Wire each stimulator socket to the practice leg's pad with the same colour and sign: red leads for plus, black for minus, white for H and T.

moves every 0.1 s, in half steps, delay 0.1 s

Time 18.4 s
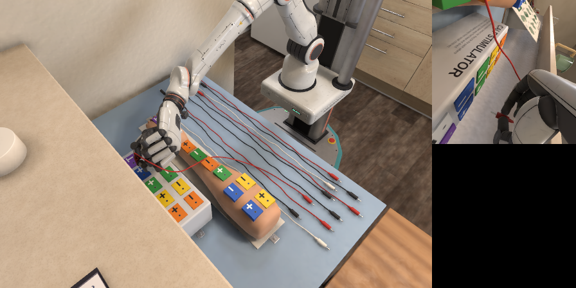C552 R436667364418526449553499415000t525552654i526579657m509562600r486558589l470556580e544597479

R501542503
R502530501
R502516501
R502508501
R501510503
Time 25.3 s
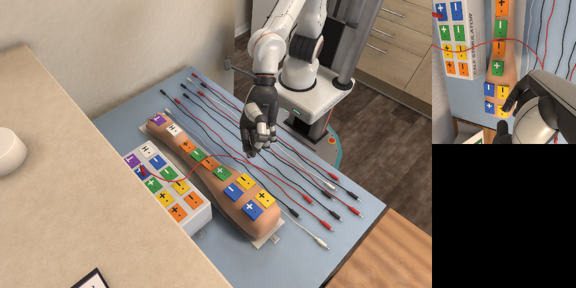C552 R524658363509523403475595520008t524546654i525588656m509562605r486557594l469556584e582582504

R565516495517458544500
R563518494517456544500
R563520494517454544500
R563526494517454544500
R560530495517456544500
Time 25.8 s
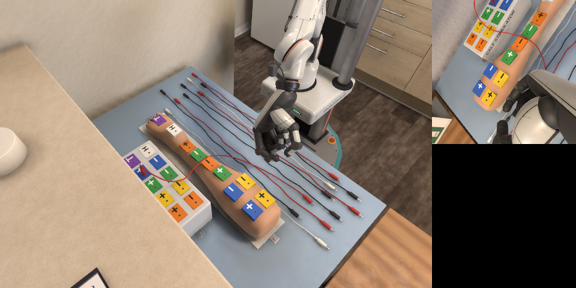C552 R543664362532547418430570513008t524546654i525588656m509562605r486557594l469556584e583582505

R556536495515454543500
R554540494515452543500
R551546494517452544500
R547546494518454542500
R541552493518454542500
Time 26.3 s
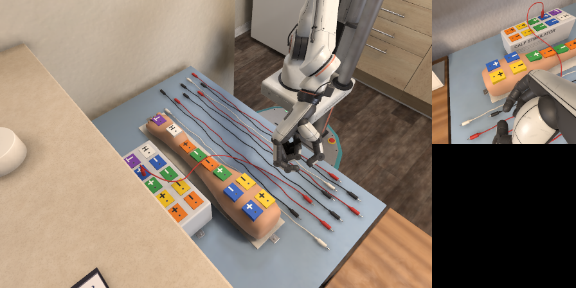C552 R559677362538574444408535484008t524546654i525588656m509562605r486557594l469556584e583582501

R535558495517454539500
R528562495517454539500
R521564496517456539500
R515564497515464531500
R509560500511474522500
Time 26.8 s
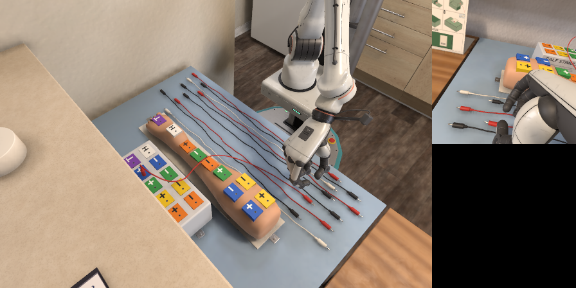C552 R567694362523594473415506448008t524546654i525588656m509562605r486557594l469556584e583584491

R502536501505488512500
R499510502
R499496502498500499500
hold
hold
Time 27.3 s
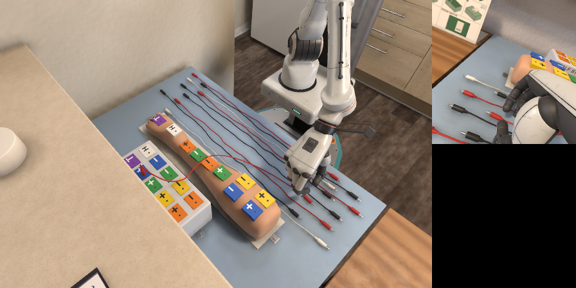C552 R568703362516597480422500438008t524546654i525588656m509562605r486557594l469556584e584585485

R494518485
R491536472
R489540478
R490528490
R490518497
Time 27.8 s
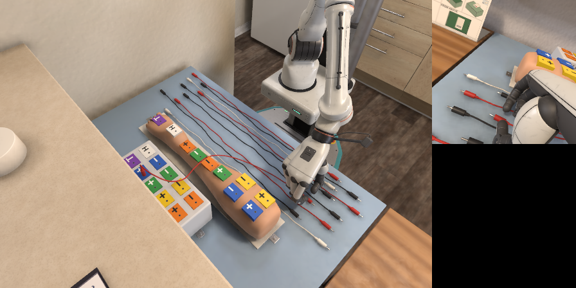C552 R567709357516597481422500437008t524546654i525588656m509562605r486557594l469556584e583587478

R491512495
R491506495
R491502495
R498500499
R504502505
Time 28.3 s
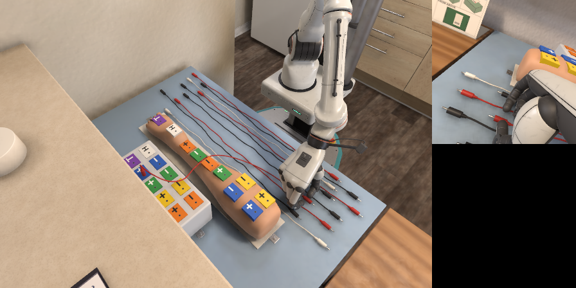C552 R564713356516597480422500438008t524546654i525588656m509562605r486557594l469556584e582589475

R503502506
R501502503
hold
Ri499499500
hold
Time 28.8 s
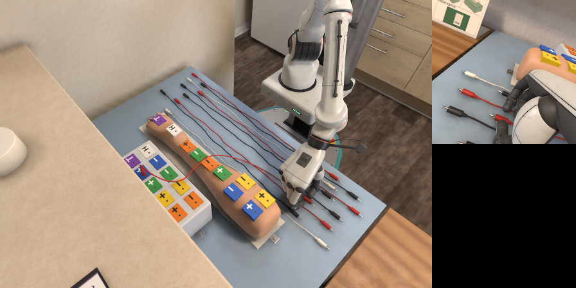C552 R565713356516597480422500438008t524546654i525588656m509562605r486557594l469556584e582589475

Ri499499501
hold
Rt501500501
hold
R501502503
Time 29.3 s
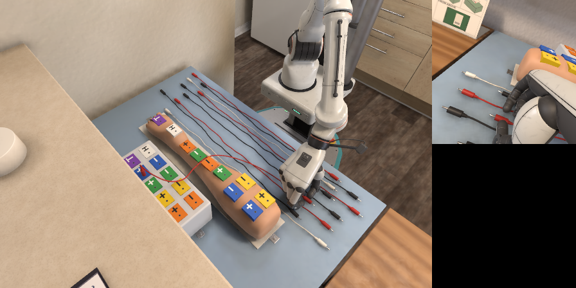C552 R565713356516597480422500438008t524546654i525587657m509562605r486557594l469556584e582589475

R501504503
Rt500505500i501495500
hold
Ri500499500
Rt500500499i500498499l501500500
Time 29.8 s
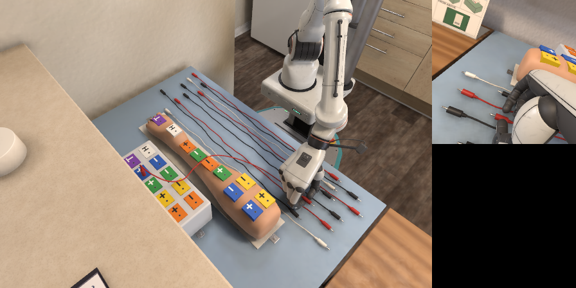C552 R565713356516597480422500438003t525549655i526585657m509562605r486557594l469556584e582589474

Rt500503498i500495498m500500497r500500498l501500498
Ri501494498m500499495r500500496l501501496
Rt500504498i501495498r500500496
Rt500503499m500500495r500500496l500501496
Rt500501500i500499500r500501496
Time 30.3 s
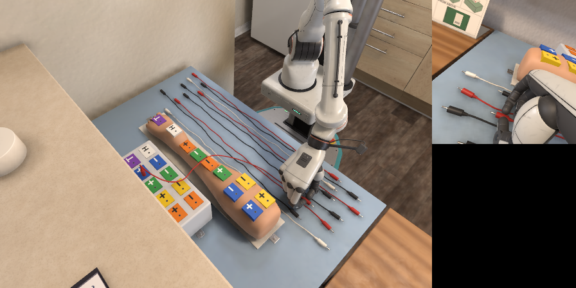C552 R565713356516597480422500438000t525552653i526580655m509561601r486557590l470557581e582589474

Rt500501500
Ri500498500
Rt500502500
Rr500501500l501500501
R494484506m500500501r500500501
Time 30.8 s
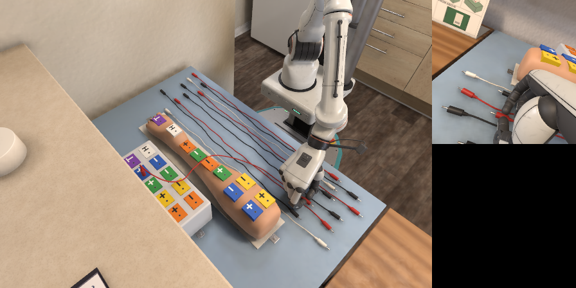C552 R565713356516597480422500438000t525553654i526580655m509562597r486558587l470557578e582589474

R482452511499502497500m500500502
R475430511497510489500t500503499i500497499r499500501l500499501
R479440509491528474500t500502499
R484462505488542461500t500503499r500500501
R485470503486546455500i501496499
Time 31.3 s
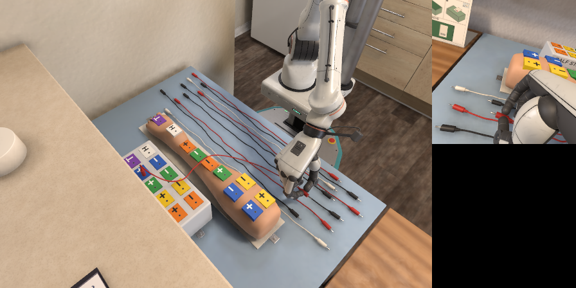C552 R561701357525593473414508449000t525553654i526580656m509561599r486558588l470556580e581586482

R485466503484548454500t500504499
R487466502486546455500t500505498i501495498m500501499r500501499
R486468501486546455500t501506497i501494497l501501499
R487468499484546454500t501506497i501493497r500501498
R487468499485546453500t501507497m500500499
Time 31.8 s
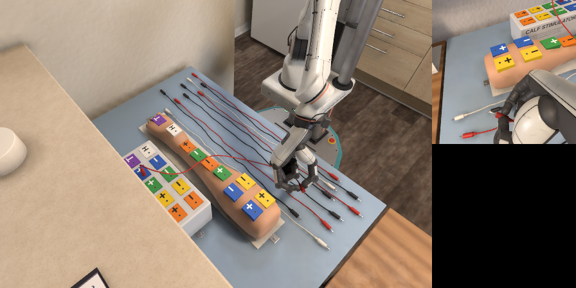C552 R558692355542572445410542487000t525553654i526580656m509562598r486558588l470557579e580584487

R487468499485544453500i501492496l500500499
R486466497485542453500t500508497m500500498r499500499
R486468497485542453500t501509496i502491495r499500498l500500499
R485468494485542453500
R487468495484542452500t501510495i502490495m500500499l501500499
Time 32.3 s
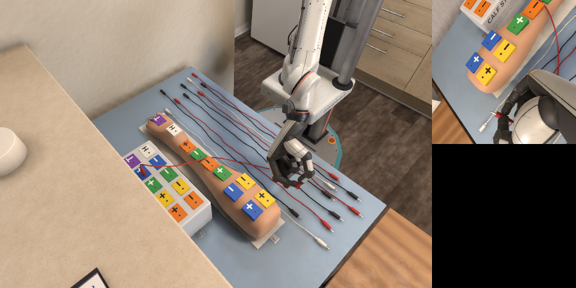C552 R554682353539543419438578511000t525554654i526579656m509562596r486559586l469557578e579583492

R485468494484542452500
R485468494485540450500t501511495i502489494m500500498r500501499l501501499
R484466491485538450500
R484466488485538450500t501513494i502488493r500501498l500500499
R484468488484538452500
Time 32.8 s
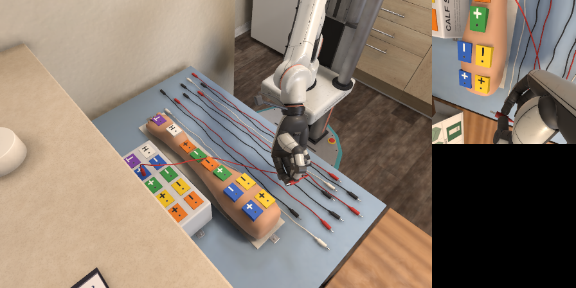C552 R548672349517516403486598514000t526554654i527579656m509562594r486559585l470558577e579583494

R482468487482538451500t500514493i502486492m500501499l500500499
R480466486481536448500
R478466485481536448500
R478468485481536448500t501515492i503485491m500500498r500501498l501501499
R477468485481536448500
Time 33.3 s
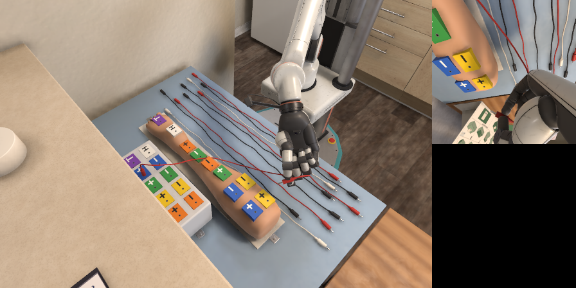C552 R541663345483500401536593494000t525554654i526579656m509563593r486560583l469558576e579583494

R475470484481534448500t502517492i504484491l501501498
R473470483481534448500
R471472482479534447500t501518491i501482490m500500499r500501498l500500499
R472474480479534447500
R469478478479532447500t504519489m500501498l500500499
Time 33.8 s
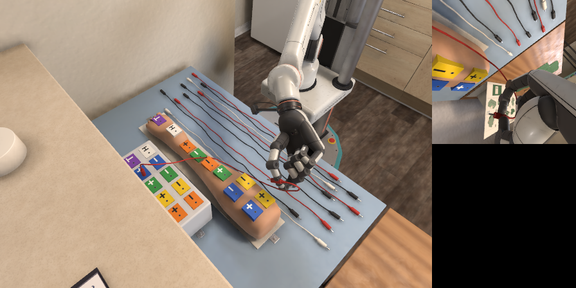C552 R532656340451501413569562462000t522555655i533578657m509563591r486561581l469559573e578583492

R466480479479532447500
R465488480479532447500t505519489i500481488
R466492479480532445500
R466504479482530451500
R471516482486524460500
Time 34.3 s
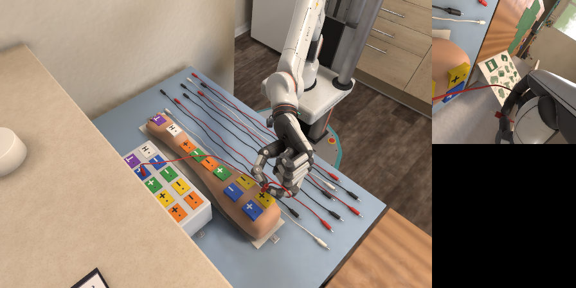C552 R522654334431518430572515433000t522555655i526579657m509564589r486561580l469559573e576585487

R481522489490516474500
R490512497
hold
Rt505518491i504481489r499501499
Rt504514493i503485492m500500499r499501498l500501499
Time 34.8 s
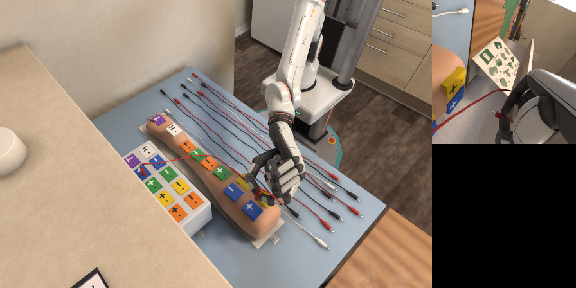C552 R518658332428526436566500425000t522555655i526579657m509564589r486561580l469559573e574587481

R501498503500500500500t503510495i502490494m500501498l500501498
Rt503509496m500500499l500500499
Ri501490494
Rr500500501
hold
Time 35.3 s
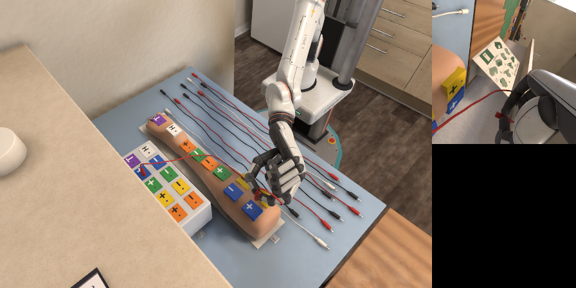C552 R518659332428526436566500425000t522554655i526579658m509564588r485562578l468560571e574587481

R501506503
R503544506502500501500
R505578507505500503500
R503576506t503511495i502489494m500500501l501500501
R501548503t503512494i502488493
R500522504i503487493
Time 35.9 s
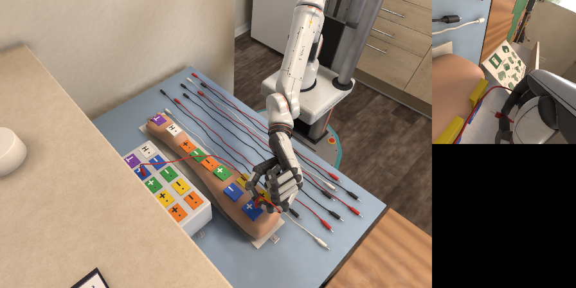C552 R519671333428527436566503425000t522554655i526579658m510564588r486562579l468559572e572589476

R500506504t504513494
Rt504514493i503486492
hold
R501498503
R501502503497500496500
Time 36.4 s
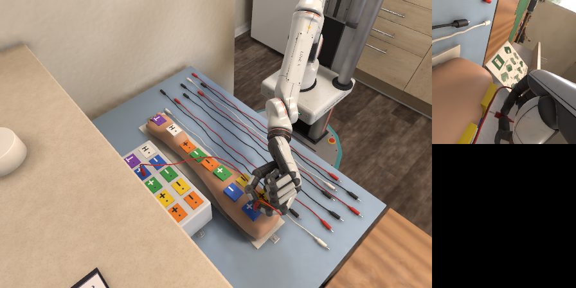C552 R519675333428527436566502425000t523554655i527579658m509564589r486562579l468560572e571590475

R501506503497500494500
R501508503
R501506503
R501504503
hold
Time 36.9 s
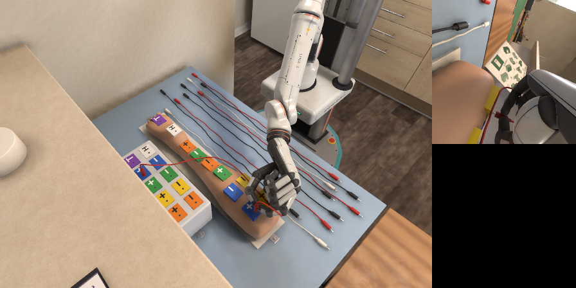C552 R519676333428528436566499425000t523554655i527579658m509564589r486562579l468560572e571590474

hold
hold
R501502503t503516492i502484491
R499508502t504517491i503484490
R499510502t505519490i504481489
R500510504t505521488i502479486
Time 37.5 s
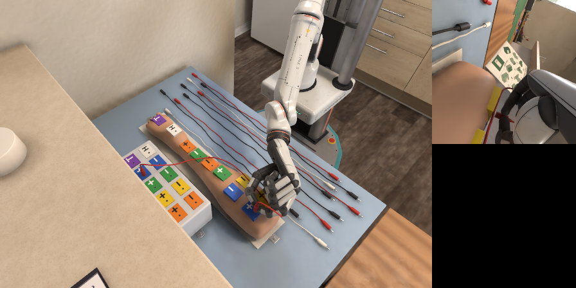C552 R519678333428528436566500425000t523554655i528579658m509564589r486562579l468560572e570590473

R499512506t505523487i498477484
R498508503t507525486i504475483
R499510502
R501514503
R501516503
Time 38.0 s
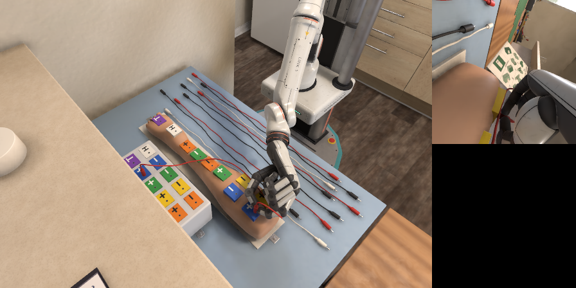C552 R519679333428527436566499425000t521555655i526579658m509564589r486562579l468560572e570591472

R499516502
R498512503
hold
hold
R501506503t507522487i505478485m500499501r500499501l501499501
R501496507t505510493i502489492m500498507r500500504l502497504
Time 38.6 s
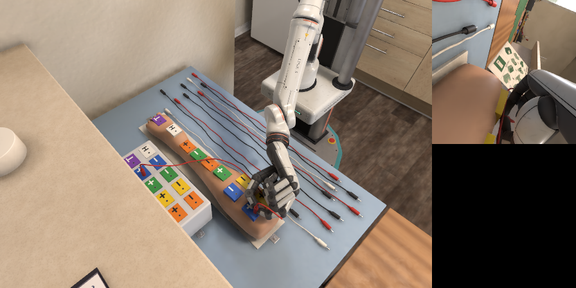C552 R519681333428527436566499425000t521555655i526579658m509564589r486562579l468560572e570591471

R503474531t504496499i500503497m499501510r500495508l501499507
R502452561498498503500t503491501i499508499m499499513r500498507l501498507
R485444595497490514500t501489501i500505497
R462460612498480524500t500493501m500498506r500500503l500500502
R450480609499476527500t500498500i500501500m500500503r500500503l500500502
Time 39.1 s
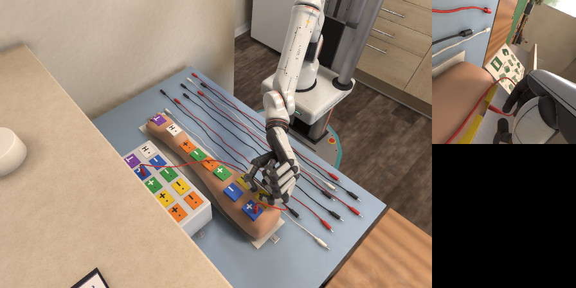C552 R519673344429524434569502427005t524548655i525587656m509562603r486558588l469556580e573586483

R447488603500474528500r500500503l500500502
R443492601502472524500r500500503l501500502
R441496600506474522500l501500502
R440498599509474521500r500499502
R442500594511472518500l501499501
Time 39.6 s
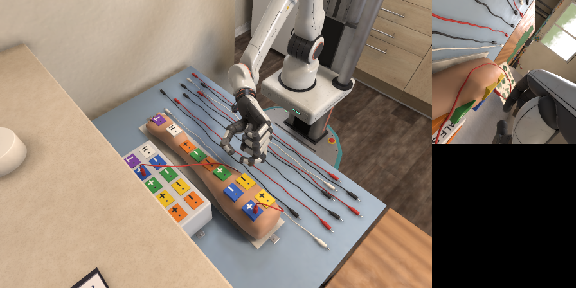C552 R506669371445509417582520447008t524546655i525588657m509562606r486558592l469556583e570584495

R441502593514472515500
R439502592522472515500
R439502592525470516500
R439504592529468514500
R437506591535466515500
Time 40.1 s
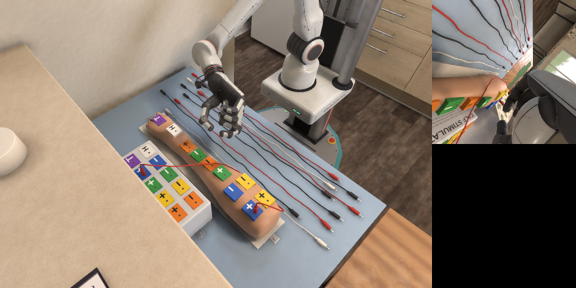C552 R492670395468516406589540477008t524546655i525588657m509562606r486557594l470555584e562585499

R437506591542464515500
R435508594549466514500
R435510594556468515500
R438512589559472513500
R438514585562478512500
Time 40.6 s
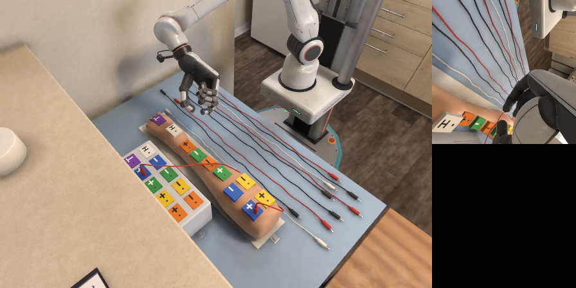C552 R477674420495550413583551525008t524546655i525588657m509562606r486557594l470555584e548590497

R440516581563484510500
R443518580567488508500
R447524573567494508500
R448530572569498509500
R452536569570502507500
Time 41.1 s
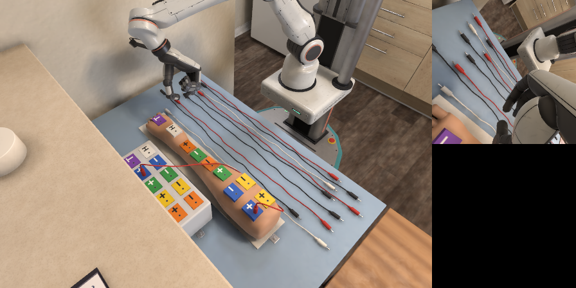C552 R461681445501589455572531562008t524546655i525588657m509562606r486557594l470555584e535599489

R454546566570504507500
R459556557569506509500
R467564546562506508500
R478570531549504507500
R486562520534500505500
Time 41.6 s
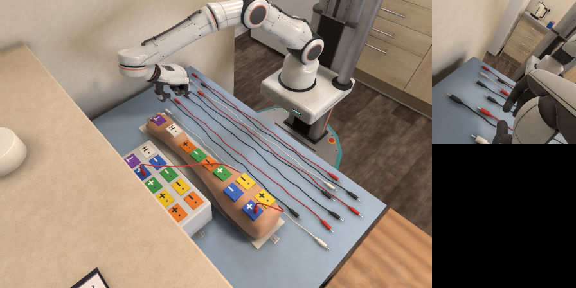C552 R449695464495599513573495568008t524546655i525588657m509562606r486557594l470555584e522616477

R494532510516500504500
hold
hold
R503498499500500500500
hold
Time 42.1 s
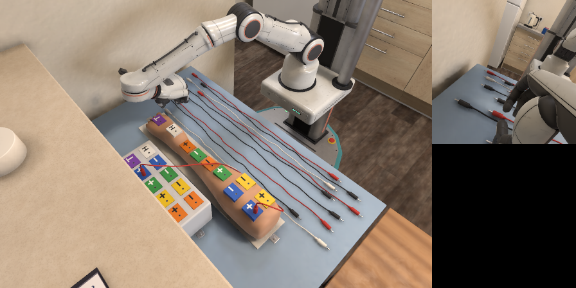C552 R447703468493596528574486566008t524546655i525588657m509562606r486557594l470555584e518623473

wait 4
R502500501
hold
hold
hold
R514510524499494502500
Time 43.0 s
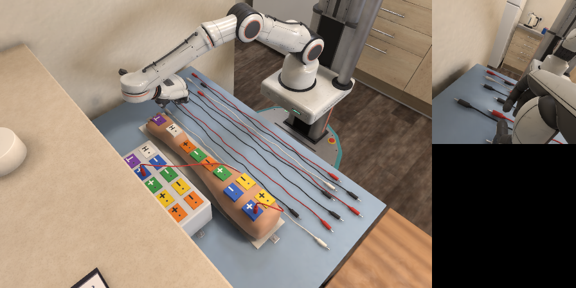C552 R447703467493596528574486566008t524546655i525588657m509562606r486557594l470555584e518624473

R527524545495488504500
R527530538495490504500
R515526518
R509522508
R508512509
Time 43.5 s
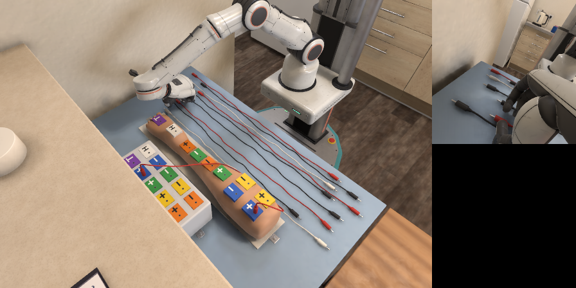C552 R452710474489596526570489570008t524546655i525588657m509562606r486557594l470555584e523615476

R510506510
R510502510
R505502503
R497502496
R496504495
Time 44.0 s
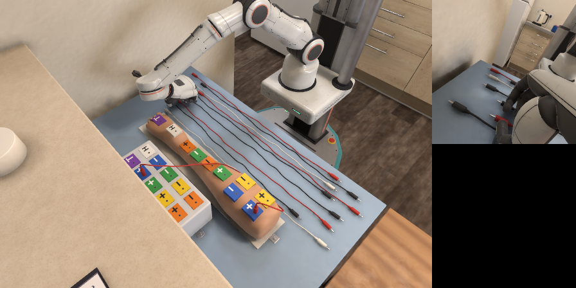C552 R453712476489596525570489570008t524546655i525588657m509562606r486557594l470555584e524614477

R500506500
hold
R501504503
hold
Rt500500501i500498500
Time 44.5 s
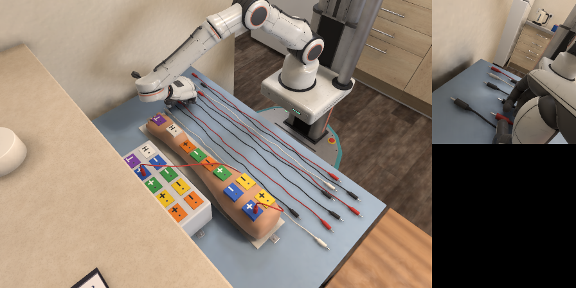C552 R453713475489596525570490570007t524547654i525588657m509562606r486557594l470555584e523615477

Rt500503501i500495500
hold
Rt500503501i501495500
Rt500503500i501495500
Rt500503500i501495500
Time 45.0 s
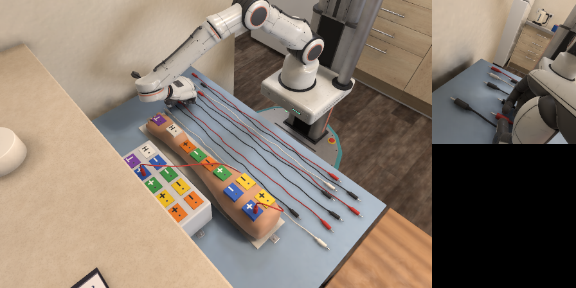C552 R452713475489596525570490570002t525549654i526583657m509562606r486557594l470555584e523615477

Rt500503500i500495500
Rt500503500i500495500
Rt499500500i500499499
Rt500504499i500496498m500500498r500500498l500500499
Rm500500496r500500496l500501497
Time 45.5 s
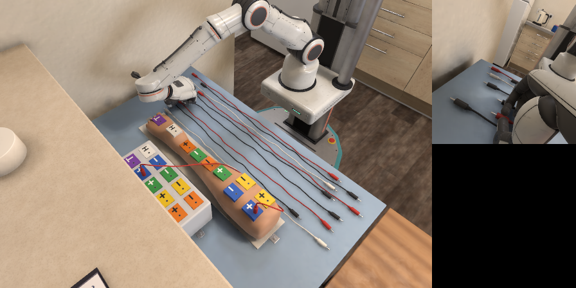C552 R452713475489596525570489570000t525551654i526578657m509562606r486557594l470555584e523615477

Rm500499495
Ri501496498m500500496r500501496l501501497
Rt501505498i501495498m500500496r500501497l501501497
Rt500506497i501494497m500500496r500501497l500501497
Rt501507497m500500496r500501497l500500497
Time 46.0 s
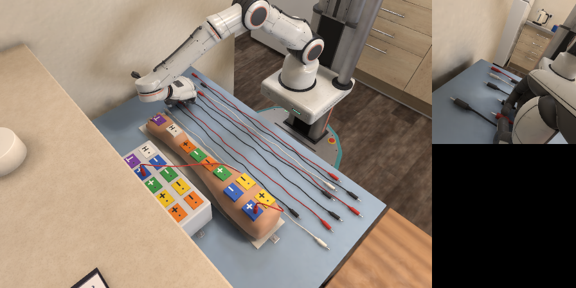C552 R452713475489596525570489570000t525551654i526577657m509562599r486558588l470557579e523615477

R503502502i501493496m500501497r500501497l500500498
R508478486498500499500t501508497
R514448467496500500500t501509497i502492496
R512426450478504506500t501509496m500500501r499500500
R510424446454508508500t501510496i502491495
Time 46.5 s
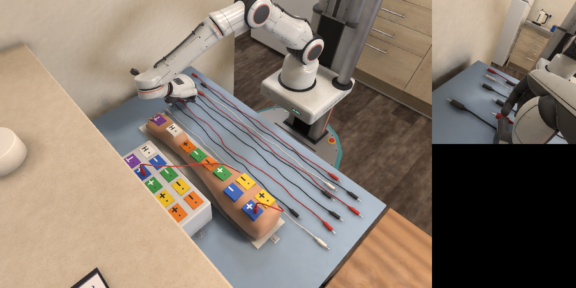C552 R454706470489597522570492571000t525552655i527577657m509563595r486559585l469557577e525613476

R505426443441512511500i501490495
R503430437437512510500
R503432430436512512500t501511495i502489494m500500499r500501499
R502436428436514512500
R502438423437516510500t501513494i502488493m500500498l501500499
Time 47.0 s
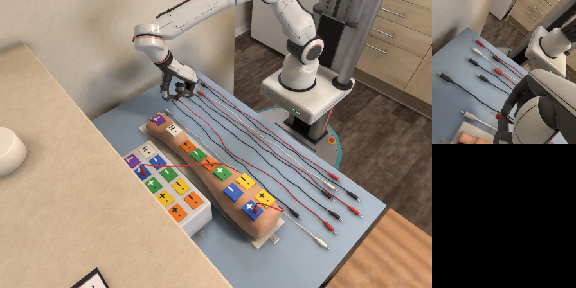C552 R454687449478594472576534555000t524552655i527577657m509563596r486559585l469557577e537599487

R500442419438516509500
R499444412436520508500
R498446409434524507500t502514493i503487492m500500499r500501499l500501499
R497448404438526504500
R497452400440528501500t502515492i503485491m500501498r500501498
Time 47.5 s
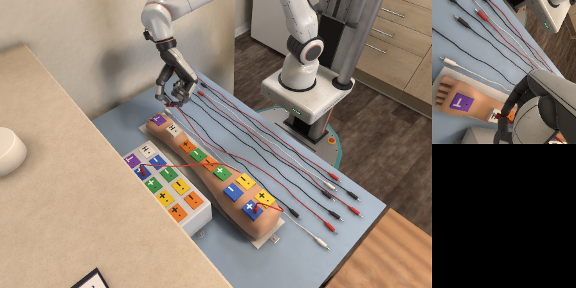C552 R453671424463564433580559512000t525552655i527577657m509563594r486560584l469558576e547591495

R497456395442530497500
R497460395446530495500t502516492l501500499
R498466393449532489500t502517491i503484490m500500499r500500499
R497470388451534486500
R496474385454536483500t502518490i502483489m500500499r499501498l500501499
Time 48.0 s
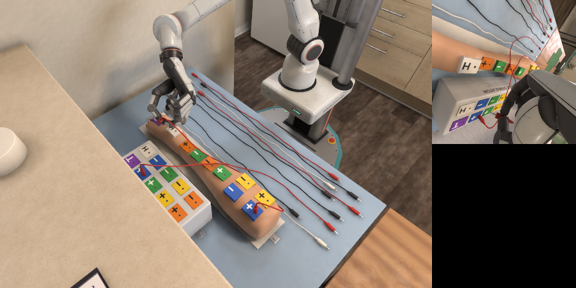C552 R450659394444533424579547461000t525552655i530577657m509563592r486560582l469558574e551589494

R496478385456536480500
R497488383460536477500
R495496382465536473500t504519490i503482489m500500498r500500499l500500499
R495510394471530474500
R497524416480524479500
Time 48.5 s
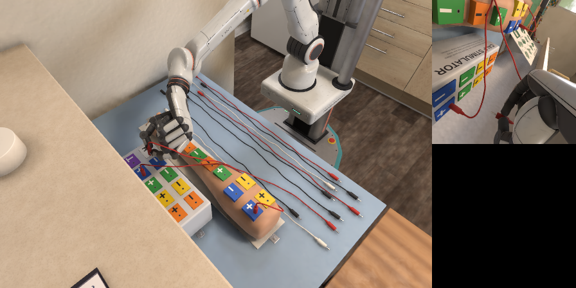C552 R447656362426524438566510426000t524552655i526577657m509564590r485561580l469559573e550592485

R500522452488514489500t503520489i504481488r500501499
R503510483
hold
hold
hold
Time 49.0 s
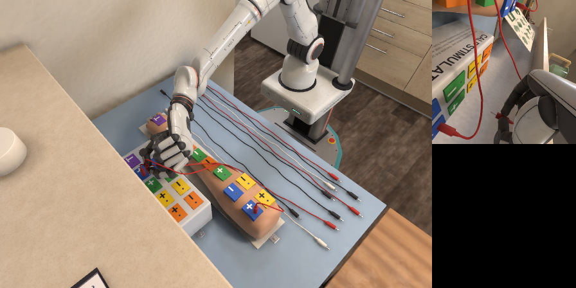C552 R447660354422526442560501420000t524552655i526577657m509563589r486561580l468559573e547596478

hold
hold
hold
hold
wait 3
R501540503
